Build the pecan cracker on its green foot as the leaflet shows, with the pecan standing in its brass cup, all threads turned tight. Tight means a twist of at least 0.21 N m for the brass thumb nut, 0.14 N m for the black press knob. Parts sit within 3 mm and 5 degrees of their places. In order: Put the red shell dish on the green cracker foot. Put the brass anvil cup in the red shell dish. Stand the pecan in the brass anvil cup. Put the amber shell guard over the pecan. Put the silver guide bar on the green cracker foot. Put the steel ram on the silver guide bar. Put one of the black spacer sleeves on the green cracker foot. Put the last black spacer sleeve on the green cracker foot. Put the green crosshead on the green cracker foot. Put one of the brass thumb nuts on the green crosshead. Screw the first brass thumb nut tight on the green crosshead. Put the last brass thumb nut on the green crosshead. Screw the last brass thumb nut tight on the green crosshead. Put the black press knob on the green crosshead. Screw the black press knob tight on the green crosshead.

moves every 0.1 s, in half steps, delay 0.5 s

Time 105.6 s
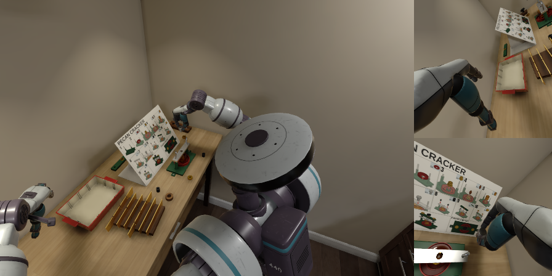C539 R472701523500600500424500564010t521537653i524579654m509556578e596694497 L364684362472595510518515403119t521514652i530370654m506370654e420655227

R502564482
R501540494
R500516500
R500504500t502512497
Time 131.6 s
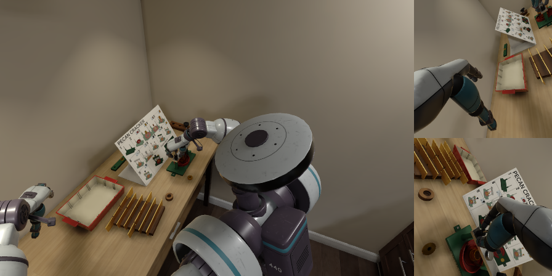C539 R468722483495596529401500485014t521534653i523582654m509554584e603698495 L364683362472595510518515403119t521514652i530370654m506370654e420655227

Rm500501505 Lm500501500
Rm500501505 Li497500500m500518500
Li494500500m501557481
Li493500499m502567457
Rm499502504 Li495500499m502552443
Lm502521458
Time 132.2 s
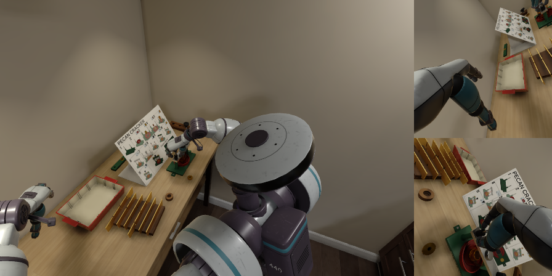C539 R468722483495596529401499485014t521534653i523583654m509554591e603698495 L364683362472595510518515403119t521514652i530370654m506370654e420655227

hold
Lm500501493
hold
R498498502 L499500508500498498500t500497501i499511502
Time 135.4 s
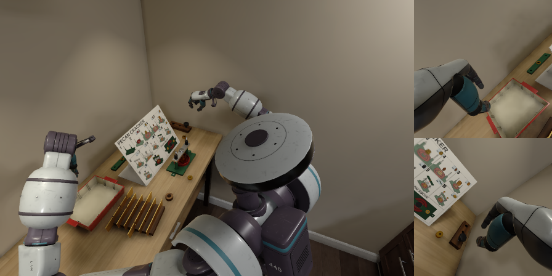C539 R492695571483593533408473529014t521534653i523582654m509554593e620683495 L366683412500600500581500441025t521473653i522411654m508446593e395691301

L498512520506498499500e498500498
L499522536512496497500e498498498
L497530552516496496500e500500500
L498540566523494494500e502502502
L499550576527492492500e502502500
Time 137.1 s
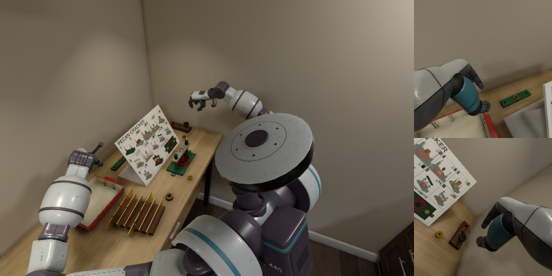C539 R492695572483593534408473529014t521534653i523582654m509554593e620683495 L369713455519585549589506456025t521473653i522411654m508446593e395692303

L504506504504500496500
L502504500
L500500500
hold
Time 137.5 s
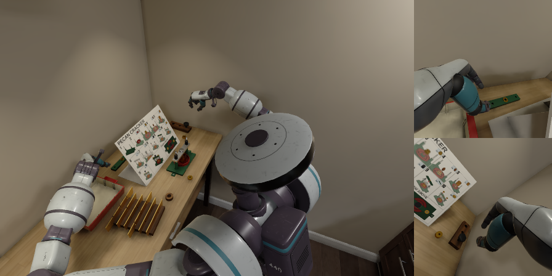C539 R492695572483593534408473529014t521534653i523582654m509554593e620683495 L372722463528572563591502458025t521473653i522411654m508446593e395693303

hold
L503512512
L503526528
L506540545
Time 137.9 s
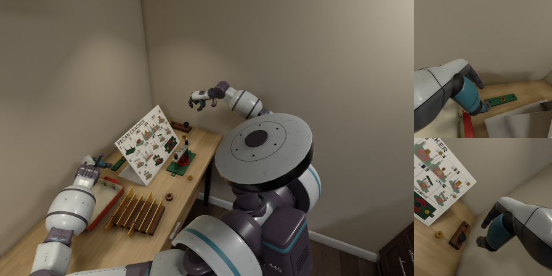C539 R492695571483593534408473529014t521534653i523582654m509554593e620683495 L373725464530569566591500458025t521473653i522411654m508446593e395693302

L507546555e509522553
L507552553e511522553
L506550545
L505546531498498502500
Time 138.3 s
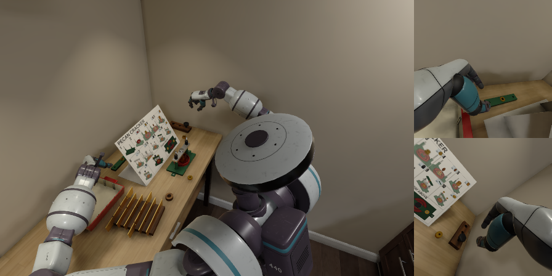C539 R492695571483593534408473529014t521534653i523582654m509554593e620683495 L374726466530569566591500458025t521473653i522411654m508446593e396694303

L502538520
L499536510
L502538504
L496534502
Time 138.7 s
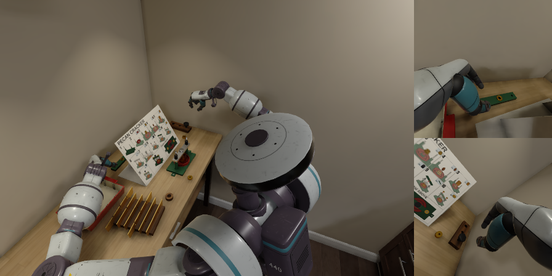C539 R492695572483593534408473529014t521534653i523582654m509554593e620683495 L375736477530569566591500458025t521473653i522411654m508446593e397699314

L490524501502500500500
L486510503
L484504503500502500500e493488507
L482502504e493484509
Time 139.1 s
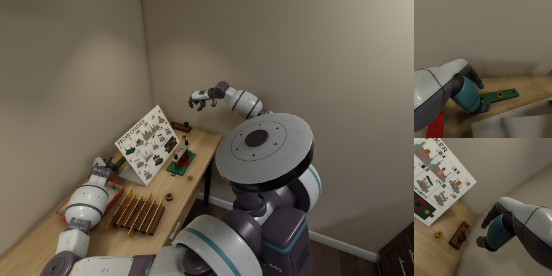C539 R492695571483593534408473529014t521534653i523582654m509554593e620683495 L375745481530570565591500459025t521473653i522411654m508446593e400703320

L480502504
L484502504500502500500
L492500503500504500500t498497499
L499500506500506500500
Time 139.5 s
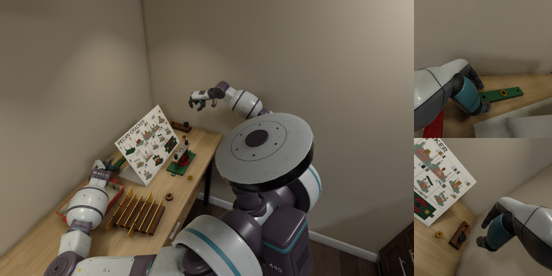C539 R492695571483593534408473529014t521534653i523582654m509554593e620683495 L373749481530569566591500458026t522475653i522411654m508446593e401706321

L509500509500506500500t498497499
L514502517500508500500t499497500
L518502528500508500500
L517502532500506502500
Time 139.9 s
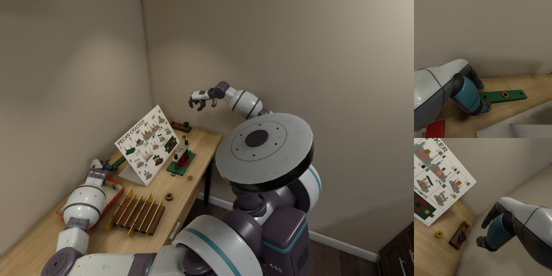C539 R492695571483593534408473529014t521534653i523582654m509554593e620683495 L370749482531569565590500457027t522475654i522411654m508446593e400703323

L517502532500506502500t499501500
L517502532
L517502532e505500529
L519502530t499502500e506500527
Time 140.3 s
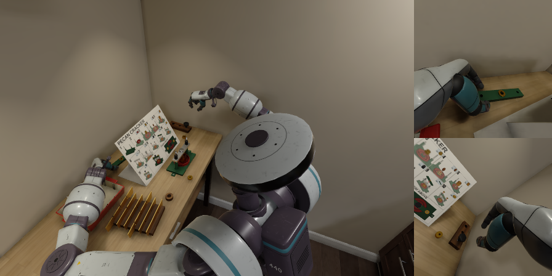C539 R492695571483593534408473529014t521534653i523582654m509554593e620683495 L372749485535569563588500452023t521472653i522411654m508446593e400701325

L516502528
L508502519t499502501
hold
Lt499502501
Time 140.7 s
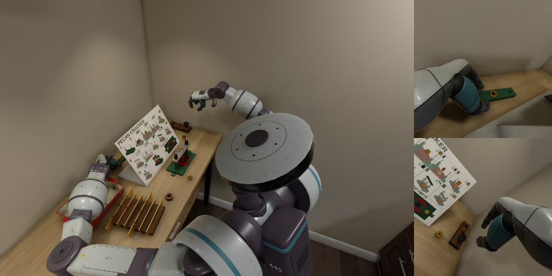C539 R492695571483593534408473529014t521534653i523582654m509554593e620683495 L376749492537570562586500449023t521472653i522411654m508446593e401701331

hold
L500502500t499502500
L504502502500494498500
L507502507498490498500
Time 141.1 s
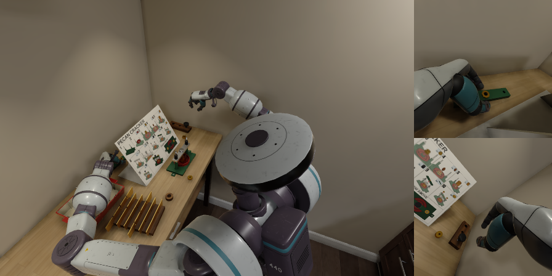C539 R492695571483593534408473529014t521534653i523582654m509554593e620683495 L379749496537570562586500449024t521473653i522411654m508446593e402701336

L507502507498492500500
L504502504500496500500
hold
Lt499499499
Lt500494500i501503501
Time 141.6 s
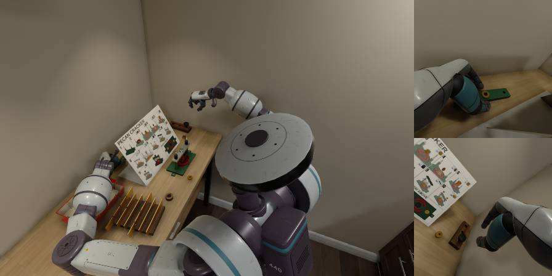C539 R492695571483593534408473529014t521534653i523582654m509554593e620683495 L379749496536569562587499450025t522473654i522411654m508446593e402702336

Lt500491500i501507501
Lt500488500i501510500
Lt499497499i500504499
Lt500492498i501509498m500500497
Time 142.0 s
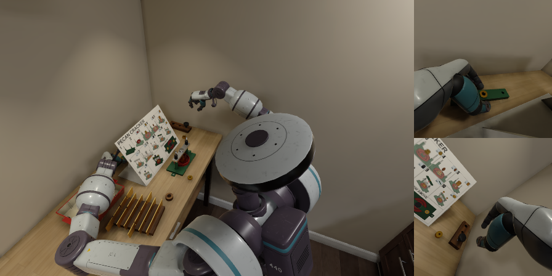C539 R492695571483593534408473529014t521534653i523582654m509554593e620683495 L380749497534570563588499453026t522474654i522411654m508446593e403703337

Lt500485496i502515496m500501496
Lt500490498i501510498
Lt500489497i502510497m500500496
Lm500500496
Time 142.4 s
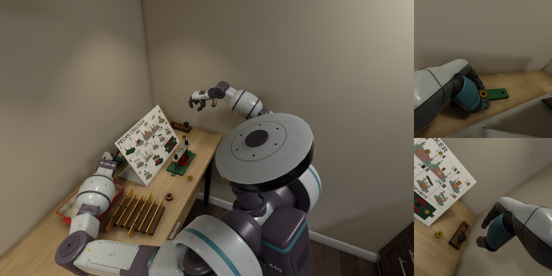C539 R492695571483593534408473529014t521534653i523582654m509554593e620683495 L380749497534570563588499453015t522467654i523417655m508446593e403703337

Li501509498m500500496
Lt500488497i501511497m500500496
Lt500485497i502514497m500500496
Lt499490498i501509498m500500496
Lt500490498m500500496
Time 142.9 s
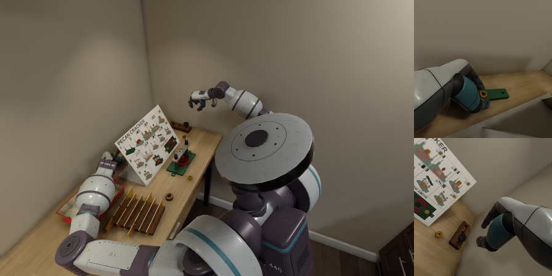C539 R492695572483593534408473529014t521534653i523582654m509554593e620683495 L380749498534570563588499453013t523466653i523419655m508446589e403703337

L498498498t500488497i501511497m500499497
L496494496t500490498i501509498
L495492489t500489497i501510497m500498499
L490490481t501487497i502513497
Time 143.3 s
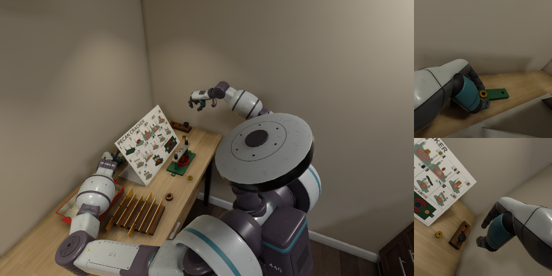C539 R492695572483593534408473529014t521534653i523582654m509554593e620683495 L380750498534570563588499453013t523466653i523419654m508446583e403703337

L486490473t502484496i502515496
L483490466t503482495i503518495
L481492462t503481494i503519494e487486465
L480496460t500485495i502515495
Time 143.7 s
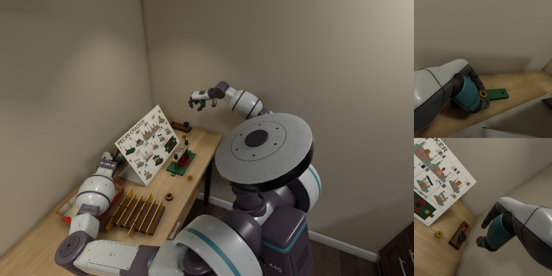C539 R492695572483593534408473529014t521534653i523582654m509554593e620683495 L380749497534570563589499453014t522466653i523418655m508445579e403703337

L481490462
L483484464
L487482469t500492497i501508497
L494490479t500495499i501505499
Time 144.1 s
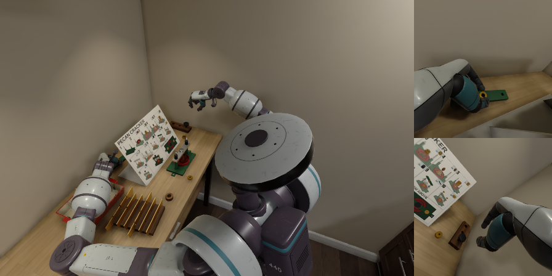C539 R492695572483593534408473529014t521534653i523582654m509554593e620683495 L377748493534569563589499454010t522463652i523420654m508444579e401702332

Lt499511504i498488504m500502514
Lt499507503i498492503
Lt499510503i498490503m500501507
Lm500500503
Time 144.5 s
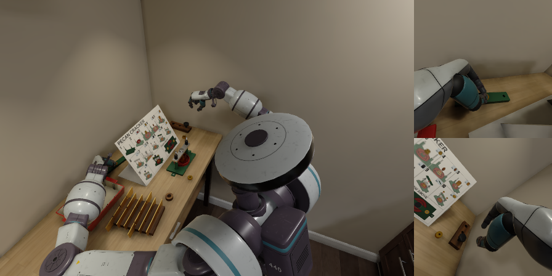C539 R492695572483593534408473529014t521534653i523582654m509554593e620683495 L373745484534569563589499454000t523450649i525434651m508444579e399700324

L500498498500502500500m500500502
L501496494493508505500
L499494490489516511500
L499490488485524513500
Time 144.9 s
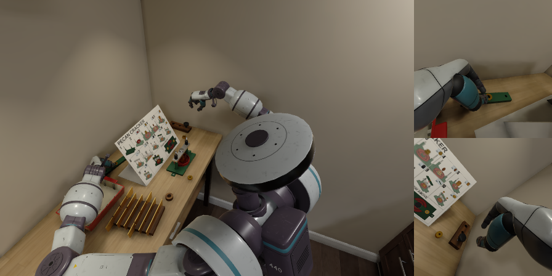C539 R492695572483593534408473529014t521534653i523582654m509554593e620683495 L372743482534570563588499453000t522456652i524426654m509446589e398699321

L499488486483526514500
L499486486482528516500
L501488486480528516500
L501488486480528516500
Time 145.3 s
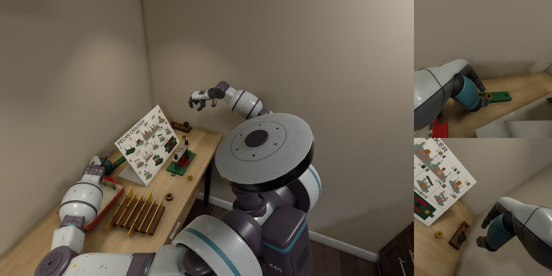C539 R492695571483593534408473529014t521534653i523582654m509554593e620683495 L372743481535571561587499451006t521461653i523423655m509446592e398698321

L501488486481528514500
L501490486481528514500e494466518
L501490486480528516500
L499488488482526516500
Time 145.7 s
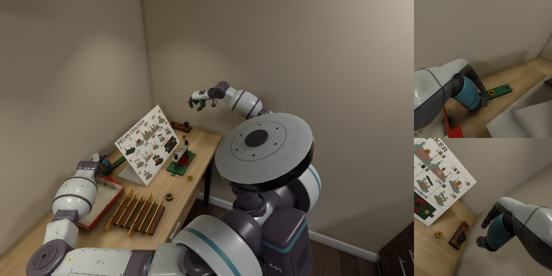C539 R492695572483593534408473529014t521534653i523582654m509554593e620683495 L372741477536581546577502436006t521461653i523423655m509446593e395689322

L499492488482526516500
L499494490482528516500
L499494494482528516500
L498496498488526519500
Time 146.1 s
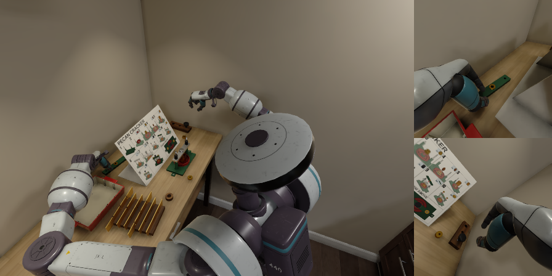C539 R492695572483593534408473529014t521534653i523582654m509554593e620683495 L372740473533591526561500421006t521461653i523423655m509446593e394682326

L496500496496526522500
L496502498498528524500
L494502499498528524500e500490504
L496504502498528522500
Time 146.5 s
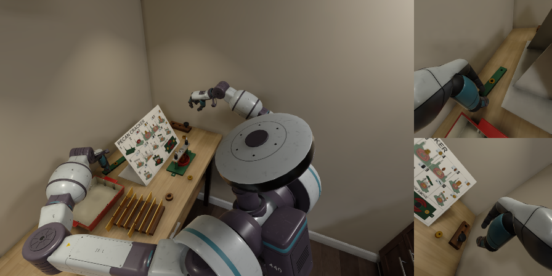C539 R492695571483593534408473529014t521534653i523582654m509554593e620683495 L372738470524597508544496410006t521461653i523423655m509446593e393678330

L496506502498528522500
L494508501498528522500
L494506501500528522500
L494506501500528522500
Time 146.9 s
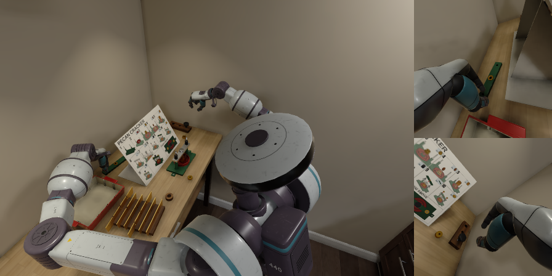C539 R492695572483593534408473529014t521534653i523582654m509554593e620683495 L371738469509600499525497403006t521461653i523423655m509446593e393676332

L494508499498528524500e500494500
L494506501498528524500e500494500
L496504502500526522500
L496508500498522518500
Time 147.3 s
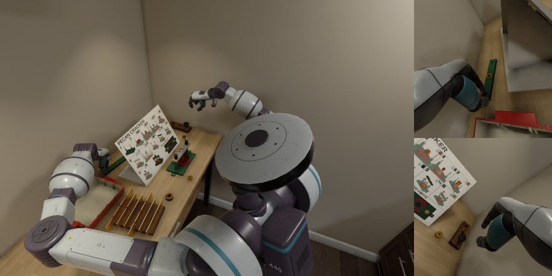C539 R492695572483593534408473529014t521534653i523582654m509554593e620683495 L369739469491600498505498400006t521461653i523423655m509446593e394675333

L496504500499516512500
L498502500499508506500
hold
hold
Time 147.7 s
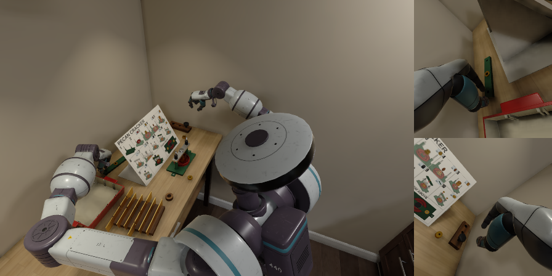C539 R492695571483593534408473529014t521534653i523582654m509554593e620683495 L366740470473596501484497401006t521461653i523423655m509446593e394674333

hold
L500510500
L500520502
L500524502
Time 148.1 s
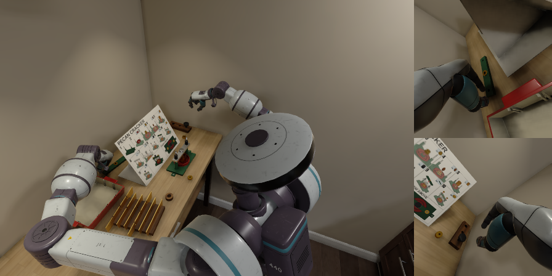C539 R492695571483593534408473529014t521534653i523582654m509554593e620683495 L365741470464593504472494404006t521461653i523423655m509446593e393675333

L500520502
L500512500
hold
hold
Li500498501
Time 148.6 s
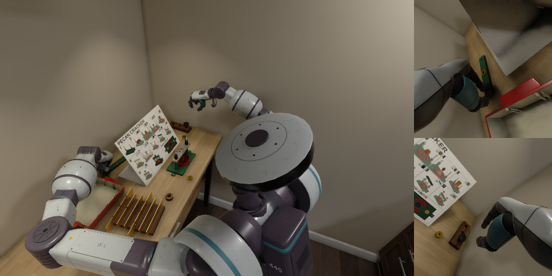C539 R492695571483593534408473529014t521534653i523582654m509554593e620683495 L365743470464593504472494404006t521461653i523423655m509446593e394676333

Li500497501
L494508503
L489506509i499496501e503498512
L485506515e504496520
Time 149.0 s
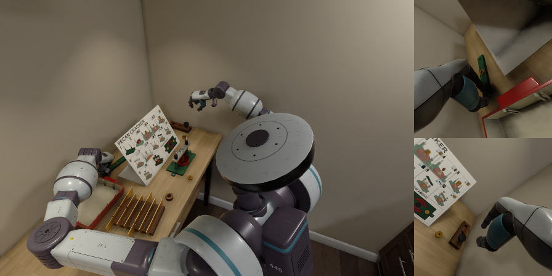C539 R492695571483593534408473529014t521534653i523582654m509554593e620683495 L365745470464593505472494404005t521461653i524424654m509446593e394677333

L480506520500500500500i499495501e506498525
L478506522i499494501
L480506524
L479506526i499493502
L481506526
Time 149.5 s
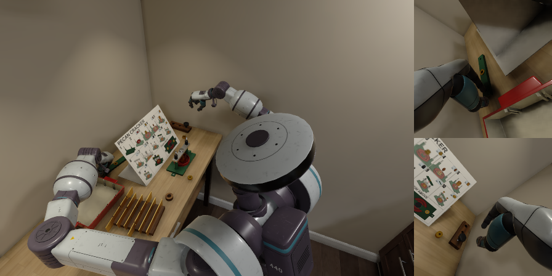C539 R492695571483593534408473529014t521534653i523582654m509554593e620683495 L365745471464593505472494404005t521461653i524425654m509446593e394677334

L484506525i499493502
L486506521
L493506513i499494501
L497506506
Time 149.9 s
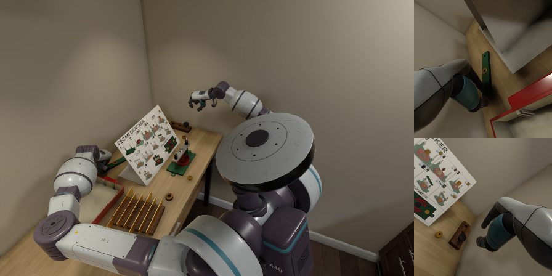C539 R492695571483593534408473529014t521534653i523582654m509554593e620683495 L361745475464593505472494404005t521461653i524425654m509446593e396677340

hold
hold
L500486502i499495501
L506470505
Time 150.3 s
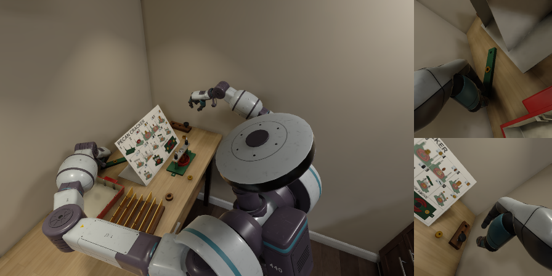C539 R492695571483593534408473529014t521534653i523582654m509554593e620683495 L358745480464593505472494404006t521461653i523422655m509446593e398678346

L523470514497502494500i500499500
L540484524495506489500i501504499e507488529
L549494533495506486500e512494539
L549500533495506486500i500503499
